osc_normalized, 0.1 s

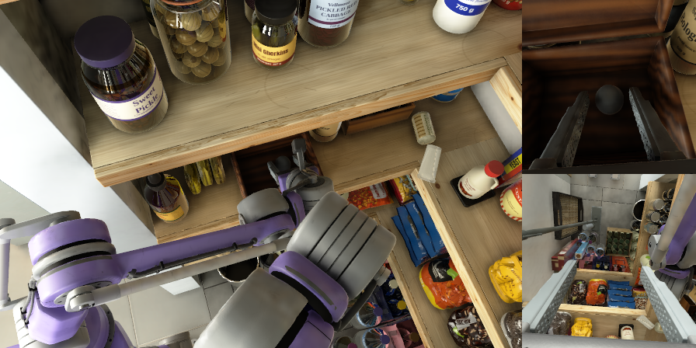R 406 77 357, 0 0 -100, 0 100 0, 80. L 490 389 46, 0 67 -74, 100 -1 0, 50. Camera 316 17 952, 12 37 -92, 95 -30 0

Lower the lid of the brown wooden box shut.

[0.000, 0.000, 0.000, 0.000, 0.000, 0.000, -1.00, -0.004, -0.014, 0.103, 0.025, -0.009, 0.001, -0.25]
